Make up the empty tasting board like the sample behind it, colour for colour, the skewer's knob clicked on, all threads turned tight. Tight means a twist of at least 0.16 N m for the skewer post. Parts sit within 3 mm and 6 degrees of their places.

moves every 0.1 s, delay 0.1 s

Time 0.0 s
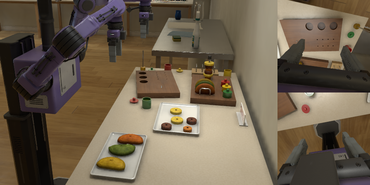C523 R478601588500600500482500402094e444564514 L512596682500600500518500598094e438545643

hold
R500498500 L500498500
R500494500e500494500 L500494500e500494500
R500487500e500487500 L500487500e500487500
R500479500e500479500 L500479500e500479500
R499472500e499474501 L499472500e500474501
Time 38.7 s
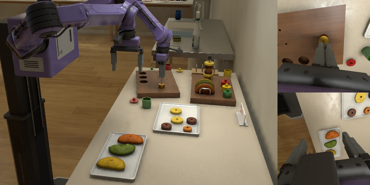C523 R493600544500600500599500483094e434540484 L535640637500600500464500407006e479541683

L500500499500552500500
L500500499500530500500
hold
hold
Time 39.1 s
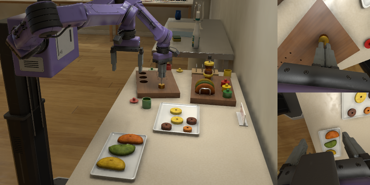C523 R492600544500600500599500483094e434540484 L535640637500600500421500439006e480546687

hold
hold
L500500499500500500510
L500500499500500500508
hold
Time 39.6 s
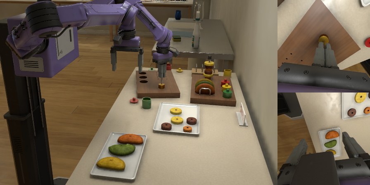C523 R492600544500600500599500483094e434540484 L535640637500600500420500440010e480546687

hold
L499500500500489500500
L499500500500468500500
L500499500500447500500e499487488
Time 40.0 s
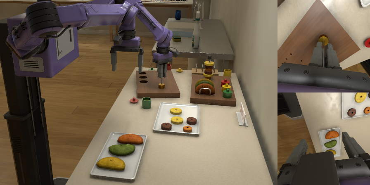C523 R493600544500600500599500483094e434540484 L535640637500600500421500439014e480546687

L500499500500434500500
L500500500500429500500
L500500500500428500500
L500500501500428500500
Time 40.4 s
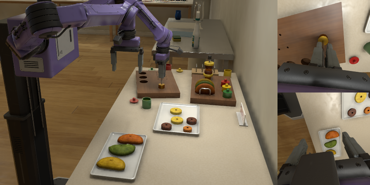C523 R493600544500600500599500483094e434540484 L535640637500600500473500404014e479541682

L500499501500428500500
L500499501500427500500
L500499500500427500500
L500500500500427500500
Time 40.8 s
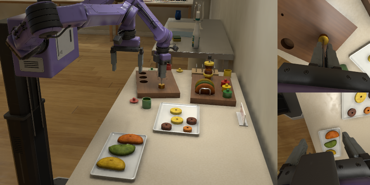C523 R493600544500600500599500483094e434540484 L535640637500600500551500414014e478535674

L500500500500428500500
L500500501500428500500
L500500501500428500500
L500500500500427500500
